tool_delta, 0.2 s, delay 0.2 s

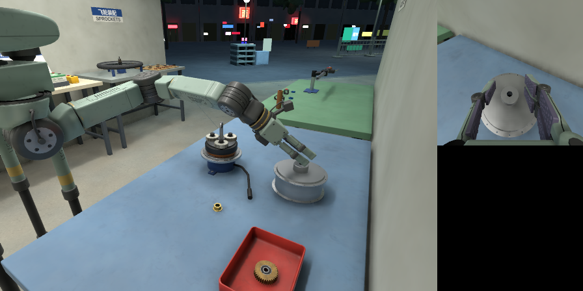R 234 305 603, 79 61 2, 3 0 -100, 56. Base. Camera 1234, 0 43 90, 100 0 0

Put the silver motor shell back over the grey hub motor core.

R489499510
